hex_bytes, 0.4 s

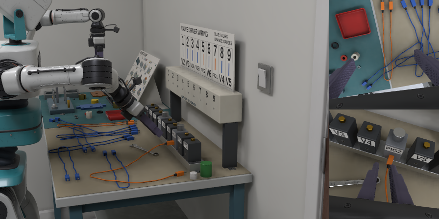R -37 528 1761, 60 74 29, 44 0 -90, 23. L -303 380 2223, 0 100 0, 21 0 -98, 128. Base. Camera 626, 0 24 97, 100 2 0

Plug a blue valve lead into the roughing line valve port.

6F772A725A4F7F556BD23800800800800800800000800800800
